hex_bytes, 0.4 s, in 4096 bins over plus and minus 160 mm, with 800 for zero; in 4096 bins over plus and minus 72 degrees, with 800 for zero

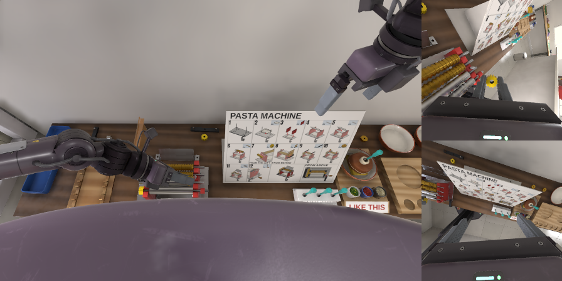R 277 331 259, 0 100 0, 94 0 34, 110. L -68 567 162, 77 63 -7, 53 -70 -48, 24. Base. Head 0 63. Camera 768, 0 89 45, 100 0 0

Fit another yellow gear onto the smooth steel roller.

8027FB7FF80080080000074268B5866C18D46FDFFF800800800800800
